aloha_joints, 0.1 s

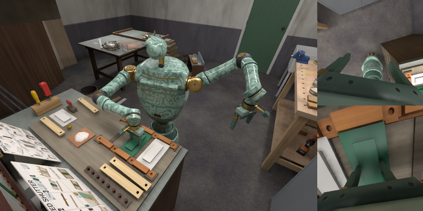R joints 90 18 -88 99 116 -110 131, 464 -34 42, 2 0 -100, -26 -97 0, 53. L joints 41 131 -39 113 149 -92 67, 283 537 218, 0 0 -100, 70 -71 0, 110. Torso joints 282. Base. Camera 1039 313 827, -75 -26 -61, -34 94 1
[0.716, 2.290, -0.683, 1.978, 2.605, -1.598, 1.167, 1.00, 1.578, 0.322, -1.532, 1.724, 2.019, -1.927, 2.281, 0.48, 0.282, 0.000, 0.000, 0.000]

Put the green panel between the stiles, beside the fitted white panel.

[0.716, 2.290, -0.683, 1.979, 2.605, -1.598, 1.167, 1.00, 1.577, 0.321, -1.533, 1.725, 2.018, -1.926, 2.282, 0.62, 0.282, 0.000, 0.000, 0.000]
